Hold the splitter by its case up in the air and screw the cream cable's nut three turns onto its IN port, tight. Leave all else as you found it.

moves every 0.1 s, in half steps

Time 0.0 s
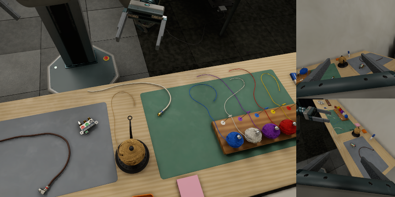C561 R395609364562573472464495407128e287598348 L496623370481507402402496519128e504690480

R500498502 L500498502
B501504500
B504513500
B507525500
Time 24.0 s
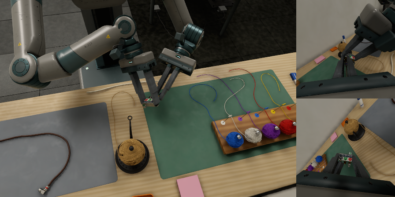C561 R509655330534569436431565533054e410633346 L515651333455534418415512552012e562686447

L496498501476494474500
L496498501477494476500
L499500506484496482500
L502502509
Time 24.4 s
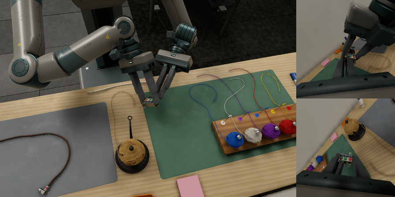C561 R509655330535568436432566532054e409633346 L515651333461529412416529546012e560689451

L504502509
hold
hold
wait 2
L498498501500500500500
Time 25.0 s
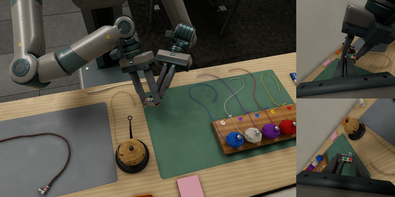C561 R510655330535568436432565532054e410634346 L515651334462528412416531546011e560689453

hold
hold
hold
L498498501500500500500
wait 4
L500498502500500500510
L500498502500500500507
hold
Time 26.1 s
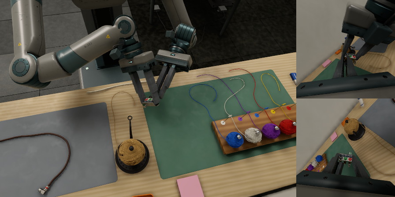C561 R509655330535569436431565533054e410633346 L515650334461527412416530546011e560689453

hold
hold
hold
L497498503
hold
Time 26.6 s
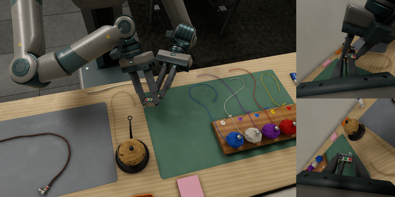C561 R509655330534569436432565533054e410633346 L515651334462527412416530546018e560689453

R500498502502498499500 L500498502501498504500
R500496502510496494500 L501498502502496519500
R500494502514492491500 L503498503502496533500
R500492500517490490500 L501496504502496544500
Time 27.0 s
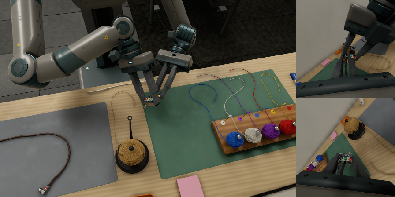C561 R510655330537570439432565535054e408634346 L516651334460525412413522545018e558691454

R500490502517490490500 L501490502501496548500
R500490502517490488500 L499490504500498549500
R500492502517490488500 L500490502501500548500
R502492500517490488500 L499490504503502548500
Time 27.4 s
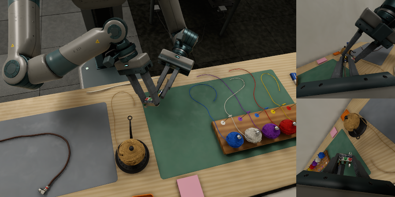C561 R510654330545574449435566537054e403635346 L516650334456514411410496544018e552695459

R502492500514490491500 L500490502503500540500
L500494502502500525500
hold
R497496503500500498500
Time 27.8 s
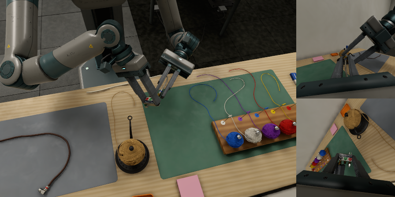C561 R510653330550575456435566539054e400635346 L516649335454508412413480544018e548697460

hold
R498498501
L498498501498500500482
L498496501
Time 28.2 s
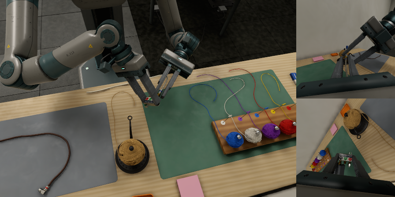C561 R510653330550574456436566539054e400636346 L516649335454507412413480544018e548697460

L498496501496500493500
L498496501481504460500
L498496501461506423500
L498498501445508394500
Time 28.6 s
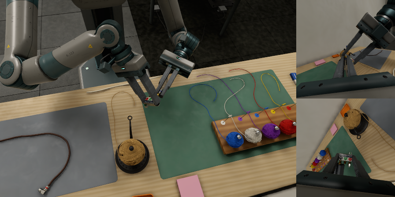C561 R510653330550574456436566539054e400636346 L516649334454507412411501546010e553695461

L498498501443510387500
L497498503458508418500
L497498503480504462510
L498498501511498521507
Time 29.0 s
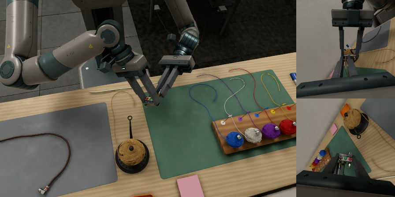C561 R510653330550575456436566539054e400636346 L516649335454507412428554542020e565689464

L498498500532496563500
L497498497532496561500
L495498497520498538500
L495498497
